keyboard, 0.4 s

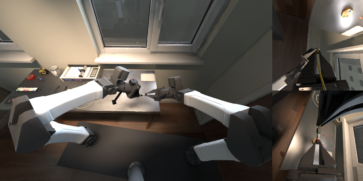R 73 509 331, -71 59 38, -10 -62 78, 12. L 10 494 313, 76 60 26, -39 10 91, 8. Camera 716, 0 81 58, 100 0 0

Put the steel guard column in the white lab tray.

R> d1 f2 s2 i15 e6 j6 x10 L> f1 w1 k43 q15 l17 x8
